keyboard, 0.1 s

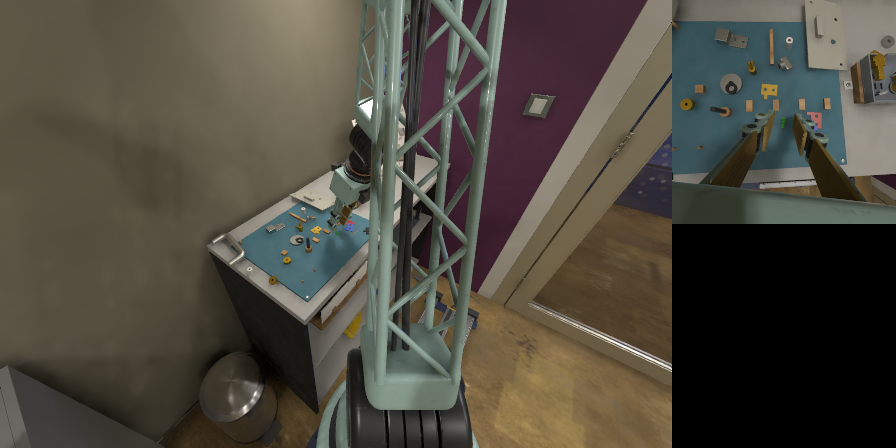R 8 557 694, -23 94 25, 73 0 68, 38. Head -53 39. Camera 618, 0 63 77, 100 0 0

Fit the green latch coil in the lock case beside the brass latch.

> a1 f3 w1
